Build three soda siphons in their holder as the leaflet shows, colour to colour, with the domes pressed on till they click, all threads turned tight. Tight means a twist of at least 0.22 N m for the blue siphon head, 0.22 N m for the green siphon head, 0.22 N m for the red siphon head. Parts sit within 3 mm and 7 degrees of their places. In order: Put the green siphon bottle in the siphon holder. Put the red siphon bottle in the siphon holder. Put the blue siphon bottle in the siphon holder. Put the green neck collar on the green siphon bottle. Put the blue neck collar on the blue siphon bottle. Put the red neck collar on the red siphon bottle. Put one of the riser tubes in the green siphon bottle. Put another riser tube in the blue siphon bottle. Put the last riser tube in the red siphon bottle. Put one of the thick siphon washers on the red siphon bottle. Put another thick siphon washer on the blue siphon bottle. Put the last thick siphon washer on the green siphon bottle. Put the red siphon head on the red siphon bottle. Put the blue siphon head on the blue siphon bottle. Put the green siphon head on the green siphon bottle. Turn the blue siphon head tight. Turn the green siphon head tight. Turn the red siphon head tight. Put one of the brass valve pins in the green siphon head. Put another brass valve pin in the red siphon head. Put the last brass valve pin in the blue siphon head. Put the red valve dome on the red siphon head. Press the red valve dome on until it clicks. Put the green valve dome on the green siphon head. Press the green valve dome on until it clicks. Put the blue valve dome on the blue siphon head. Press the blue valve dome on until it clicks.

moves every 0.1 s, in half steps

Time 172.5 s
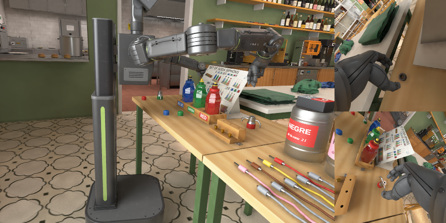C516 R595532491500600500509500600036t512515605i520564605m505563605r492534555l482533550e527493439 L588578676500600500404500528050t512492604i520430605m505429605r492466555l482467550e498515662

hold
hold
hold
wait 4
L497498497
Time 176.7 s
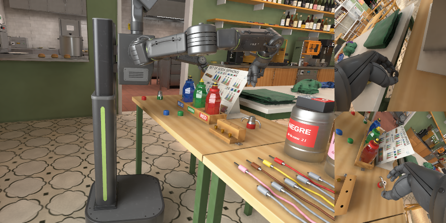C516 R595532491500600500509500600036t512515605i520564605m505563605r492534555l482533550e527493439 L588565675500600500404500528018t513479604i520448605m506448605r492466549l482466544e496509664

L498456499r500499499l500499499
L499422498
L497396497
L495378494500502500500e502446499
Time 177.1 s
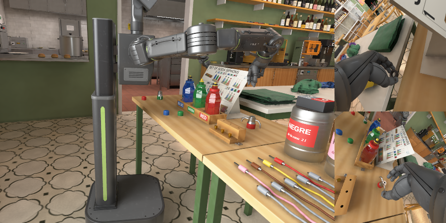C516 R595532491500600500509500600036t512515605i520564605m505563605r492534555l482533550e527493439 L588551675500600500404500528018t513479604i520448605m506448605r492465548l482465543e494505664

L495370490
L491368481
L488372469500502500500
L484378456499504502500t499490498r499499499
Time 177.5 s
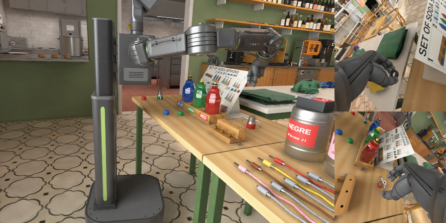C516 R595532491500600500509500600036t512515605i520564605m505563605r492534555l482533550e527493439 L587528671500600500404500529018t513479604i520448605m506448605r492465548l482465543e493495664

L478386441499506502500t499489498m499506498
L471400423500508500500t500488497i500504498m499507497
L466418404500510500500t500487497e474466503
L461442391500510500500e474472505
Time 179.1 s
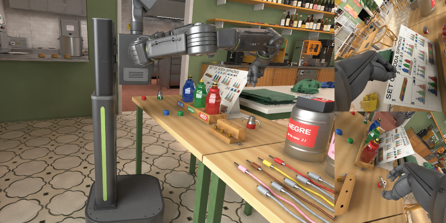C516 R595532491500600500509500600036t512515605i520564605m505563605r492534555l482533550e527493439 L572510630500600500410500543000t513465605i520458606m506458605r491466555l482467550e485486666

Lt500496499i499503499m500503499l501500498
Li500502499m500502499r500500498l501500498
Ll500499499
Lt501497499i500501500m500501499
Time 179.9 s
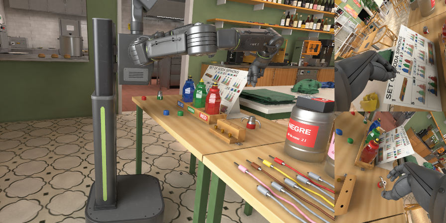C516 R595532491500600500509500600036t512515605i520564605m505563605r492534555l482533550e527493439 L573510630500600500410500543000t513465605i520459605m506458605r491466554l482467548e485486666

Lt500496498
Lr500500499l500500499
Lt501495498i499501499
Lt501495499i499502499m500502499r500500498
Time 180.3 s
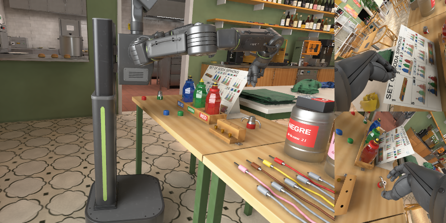C516 R595532491500600500509500600036t512515605i520564605m505563605r492534555l482533550e527493439 L573510630500600500410500543000t512465604i520459605m505458605r491466553l482467548e485486666

Ll500500499
Ll500500499
hold
Lt501495498i500499500
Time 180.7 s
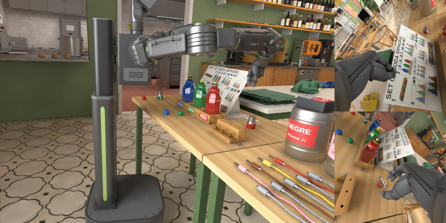C516 R595532491500600500509500600036t512515605i520564605m505563605r492534555l482533550e527493439 L573510630500600500410500543000t512466604i519460605m505458605r491466552l482467547e485486666

hold
Li501500500
Li500501500m500502499
L498496499i501500500
L498484501t501502500i501494501m501496500r500500501l501500501
L496470507t501515501i502483502m501482501r500500502
L495470530500506500500t500525501i500472501m501473501r500501502l501501502
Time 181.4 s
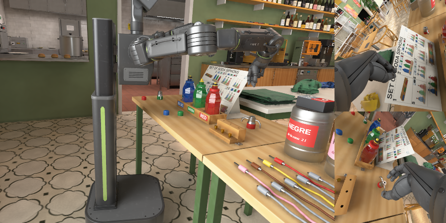C516 R595532491500600500509500600036t512515605i520564605m505563605r492534555l482533550e527493439 L572507631500600500410500543002t513469605i521455606m506453605r491466553l482467547e485485666

L495480559500510500500t500523500i500477500m499477500r500500502l500501502
L494504590500514500500i499484498m499487499r500500502
L494524613500518500500l500500501
L493536623500520500500i499497499
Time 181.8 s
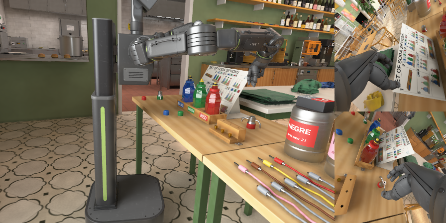C516 R595532491500600500509500600036t512515605i520564605m505563605r492534555l482533550e527493439 L572507644500600500413500550048t512491605i520431606m505430605r492466555l482468549e484488667

L493544625500520500500e499520504
L492552621502520499500
L492560612502520499500
L494572598502516501500e525516493
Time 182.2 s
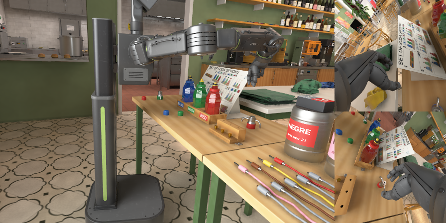C516 R595532491500600500509500600036t512515605i520564605m505563605r492534555l482533550e527493439 L571516666500600499420501560050t512492605i520430605m505429605r492466555l482467550e484492668

L494580584502514501500e529516492
L495584565502510499500
L496586549502508499500
L497590532
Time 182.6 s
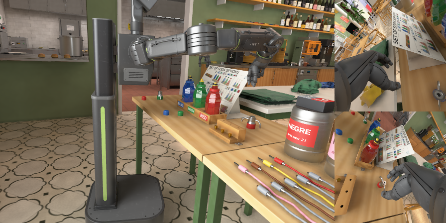C516 R595532491500600500509500600036t512515605i520564605m505563605r492534555l482533550e527493439 L571531679500600500425500566050t513492605i520430605m505429605r492466555l482467550e488496667

L496594522500504500500
L497596512
L496596505
L498582501
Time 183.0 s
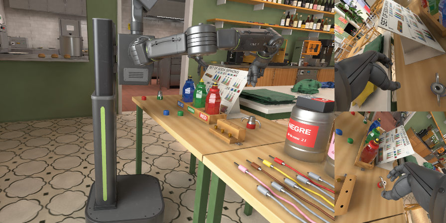C516 R595532491500600500509500600036t512515605i520564605m505563605r492534555l482533550e527493439 L571548682500600499426500568050t513492605i520430605m505429605r492466555l482467550e489503667

Re503498503 L496564499e507520498
L498536499
L499514498
hold
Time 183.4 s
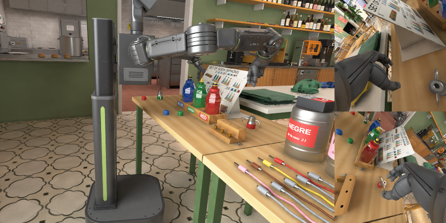C516 R595532491500600500509500600036t512515605i520564605m505563605r492534555l482533550e527493439 L570557683500600499426500567050t513492605i520430605m505429605r492466555l482467550e490506667

hold
hold
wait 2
E507505
E529522
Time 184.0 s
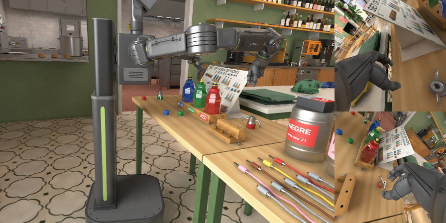C516 R595532491500600500509500600036t512515605i520564605m505563605r492534555l482533550e527493439 L571557683500600500426500567050t513492605i520430605m505429605r492466555l482467550e490506667

E562547
E593570
E610582
E607580
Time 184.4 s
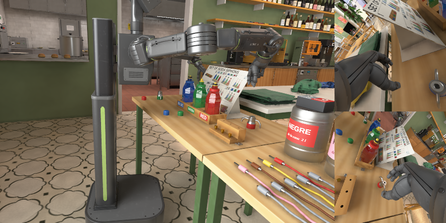C516 R595532491500600500509500600036t512515605i520564605m505563605r492534555l482533550e527493439 L571557683500600500426500567050t513492605i520430605m505429605r492466555l482467550e490506667

E585564
hold
hold
hold
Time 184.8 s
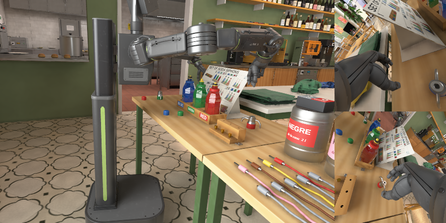C516 R595532491500600500509500600036t512515605i520564605m505563605r492534555l482533550e527493439 L571557683500600500426500567050t513492605i520430605m505429605r492466555l482467550e490506667

hold
hold
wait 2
E498500
E486498
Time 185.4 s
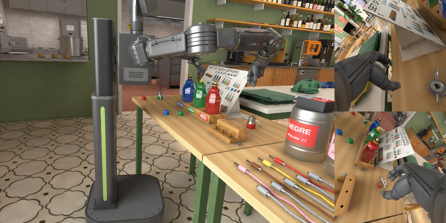C516 R595532491500600500509500600036t512515605i520564605m505563605r492534555l482533550e527493439 L571557683500600500426500567050t513492605i520430605m505429605r492466555l482467550e490506667

E466493
E440488
E413482
E388478
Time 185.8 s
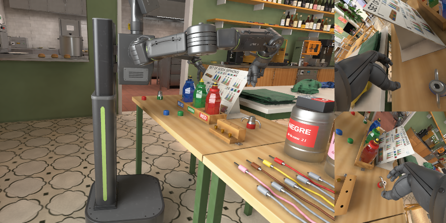C516 R595532491500600500509500600036t512515605i520564605m505563605r492534555l482533550e527493439 L571557683500600500426500567050t513492605i520430605m505429605r492466555l482467550e490506667

E366473
E348470
E335467
E328466
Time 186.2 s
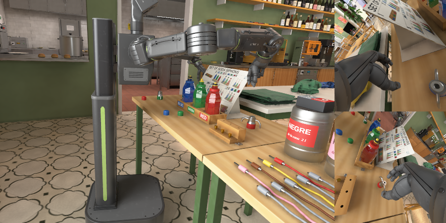C516 R595532491500600500509500600036t512515605i520564605m505563605r492534555l482533550e527493439 L571557683500600500426500567050t513492605i520430605m505429605r492466555l482467550e490506667

E325465
E327465
E335467
E348469
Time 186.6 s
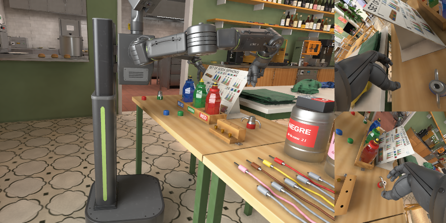C516 R595532491500600500509500600036t512515605i520564605m505563605r492534555l482533550e527493439 L571557683500600500426500567050t513492605i520430605m505429605r492466555l482467550e490506667

E365473
E386477
E411482
E439488
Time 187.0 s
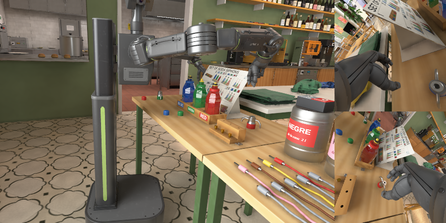C516 R595532491500600500509500600036t512515605i520564605m505563605r492534555l482533550e527493439 L571557683500600500426500567050t513492605i520430605m505429605r492466555l482467550e490506667

hold
hold
hold
hold
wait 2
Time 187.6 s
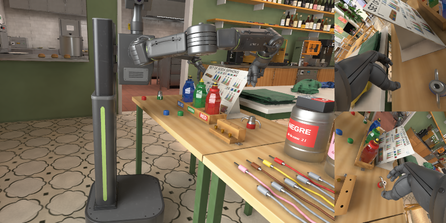C516 R595532491500600500509500600036t512515605i520564605m505563605r492534555l482533550e527493439 L571557683500600500426500567050t513492605i520430605m505429605r492466555l482467550e490506667

hold
R494488499500514500500 L488488491500496500500
R488478497500526500500 L476476482500492500500
R484470496500536500500 L459456465500484500500
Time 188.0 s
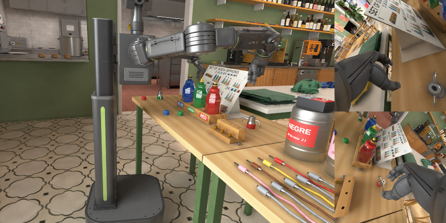C516 R594530491500600500518500598036t512515605i520564605m505563605r492534555l482533550e526492437 L568555681500600500424500565050t513492605i520430605m505429605r492466555l482467550e486505668

R482466498500540500500 L448440452500480500500
R484466496500542500500 L445428441500474500500
R484466496502542500500 L448420434500472500500
R484468496502542499500 L457416425500470500500
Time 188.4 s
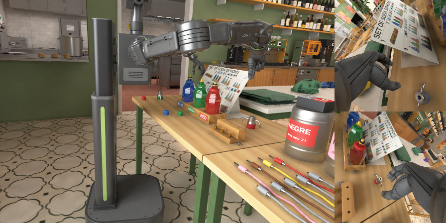C516 R591524491500600500543500590036t512515605i520564605m505563605r492534555l482533550e520491433 L559542670500600501415500552050t513492605i520430605m505429605r492466555l482467550e469502673

R484468496500542498500 L464414421498468500500
R484468498500542500500 L475412418498468500500
R484466498500542500500 L484412416498468501500
R486466499500542500500e483484494 L496414415500470502500
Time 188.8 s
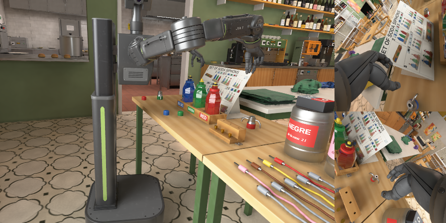C516 R589518490500600500565500576036t512515605i520564605m505563605r492534555l482533550e516490430 L555527656500600500406500534050t513492605i520430605m505429605r492466555l482467550e462500674

R486466497500542500500e483484494 L507416415500470502500
R484466496500542500500e484482496 L516422419498472500500
R484468496500540500500 L521430425498474500500e544456488
R484468498500538500500 L519444441498480500500
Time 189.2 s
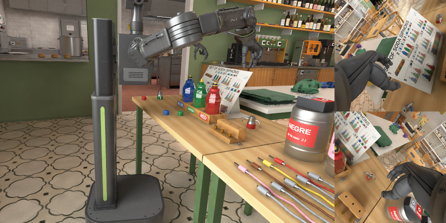C516 R586513490500600500582500557036t512515605i520564605m505563605r492534555l482533550e512487429 L558513642500600500402500518050t513492605i520430605m505429605r492466555l482467550e468495672

R486472499500536500500 L515460456500486500500
R490480498500524500500 L508478477
R494490501500512500500
hold
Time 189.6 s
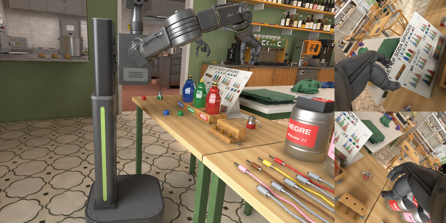C516 R585510490500600500589500545036t512515605i520564605m505563605r492534555l482533550e511485429 L560509638500600500401500513050t513492605i520430605m505429605r492466555l482467550e473490671

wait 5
L498500500
hold
hold
hold
B499500501
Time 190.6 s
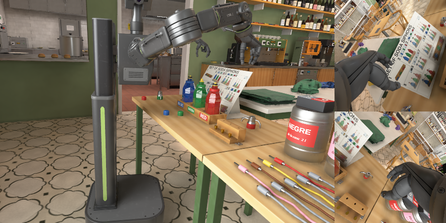C516 R585510490500600500589500545036t512515605i520564605m505563605r492534555l482533550e511485429 L560510638500600500401500514050t513492605i520430605m505429605r492466555l482467550e472490671

R498498500 B495499502
B489497504
B483496506
L492496498 B478494508
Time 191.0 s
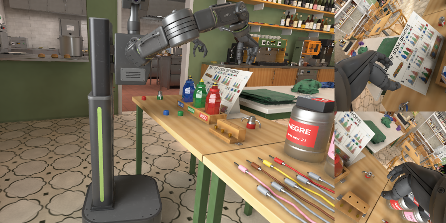C516 R581510490500600500589500546036t512515605i520564605m505563605r492534555l482533550e509485428 L553510637500600500401500512050t513492605i520430605m505429605r492466555l482467550e467490670

B472493511
B467492513
B463491515
B458489516
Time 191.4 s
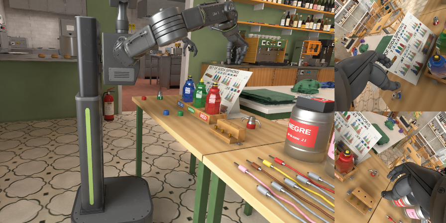C516 R569509489500600500587500550036t512515605i520564605m505563605r492534555l482533550e500485425 L535510635500600500400500508050t513492605i520430605m505429605r492466555l482467550e449490664

B453487518
B449486520
B445486521
B442485522
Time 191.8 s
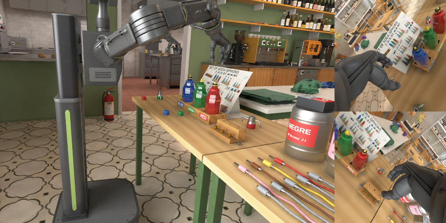C516 R550510486500600500583500555036t512515605i520564605m505563605r492534555l482533550e486485418 L508510630500600500400500502050t513492605i520430605m505429605r492466555l482467550e421490654

B439484524
B436483525
B434482526
B432482526
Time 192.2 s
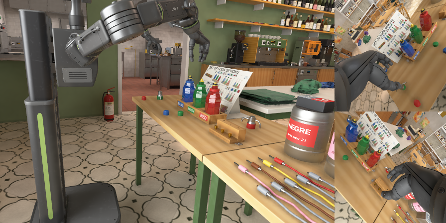C516 R528509482500600500579500561036t512515605i520564605m505563605r492534555l482533550e470485409 L475510622500600500400500494050t513492605i520430605m505429605r492466555l482467550e387490640

B430481527
B429481527
B429481528
B429481528
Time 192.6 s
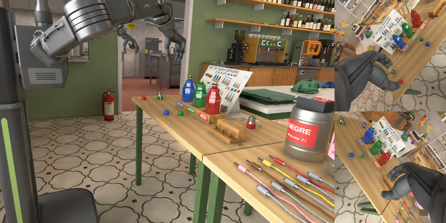C516 R504509474500600500573500568036t512515605i520564605m505563605r492534555l482533550e452485397 L439510610500600500401500486050t513492605i520430605m505429605r492466555l482467550e350490620

B430481527
B430481527
B431482527
B433482526
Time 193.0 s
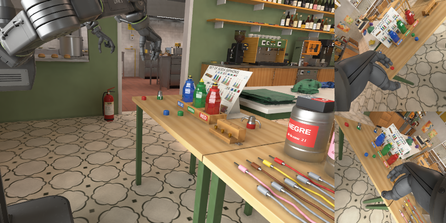C516 R481509465500600500568500574036t512515605i520564605m505563605r492534555l482533550e435485384 L405510595500600500403500478050t513492605i520430605m505429605r492466555l482467550e315490598

B436483525
B438483524
B441484523
B444485521
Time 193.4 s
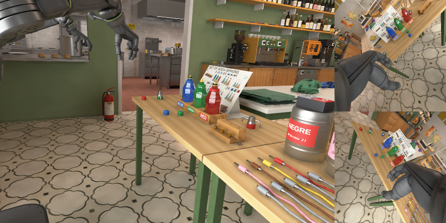C516 R461509456500600500562500578036t512515605i520564605m505563605r492534555l482533550e422485372 L376510580500600500404500471050t513492605i520430605m505429605r492466555l482467550e286490576

B448487520
B452488519
B457489517
R500500500 B461490515
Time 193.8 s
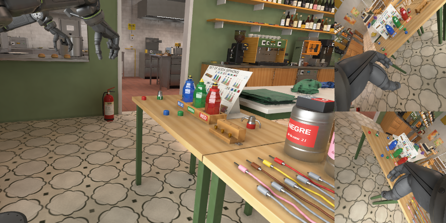C516 R447509448500600500558500582036t512515605i520564605m505563605r492534555l482533550e411485361 L355510567500600500406500465050t513492605i520430605m505429605r492466555l482467550e265490557

B466491513
B471492511
B477494509
B482496507
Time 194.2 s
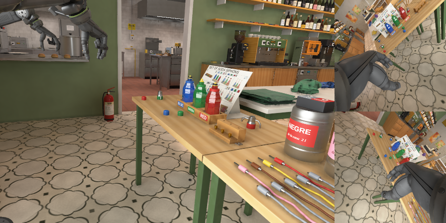C516 R439509443500600500555500583036t512515605i520564605m505563605r492534555l482533550e406485354 L343510559500600500407500463050t513492605i520430605m505429605r492466555l482467550e252490545

B487497505
B493498503
hold
hold
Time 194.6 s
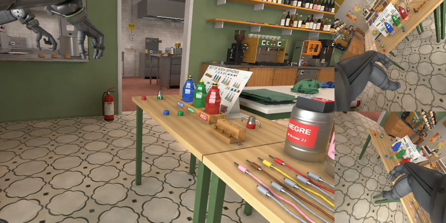C516 R437510442500600500554500584036t512515605i520564605m505563605r492534555l482533550e404485353 L341510557500600500408500462050t513492605i520430605m505429605r492466555l482467550e249490542

hold
hold
hold
E504500
